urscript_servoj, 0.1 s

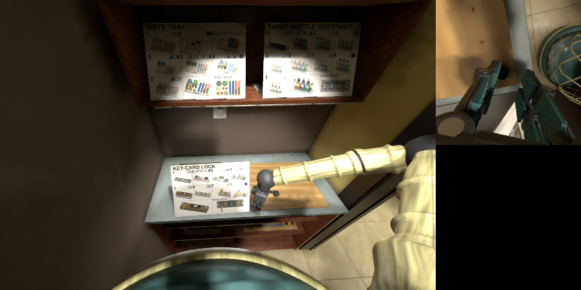R joints 98 54 47 126 -109 -58 14, 529 -245 58, 0 0 -100, -88 47 1, 33. Torso joints 835. Base. Camera 135 -5 843, 76 -3 -65, -5 -100 0
servoj([1.7106, 0.9405, 0.8186, 2.1981, -1.9051, -1.0103, 0.2374])
rq_move(181)
set_torso([0.835])
set_base([0.000, 0.000, 0.0000])

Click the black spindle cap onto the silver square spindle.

servoj([1.7074, 0.9392, 0.8163, 2.1911, -1.9112, -1.0040, 0.2316])
set_base([0.000, 0.000, 0.0002])
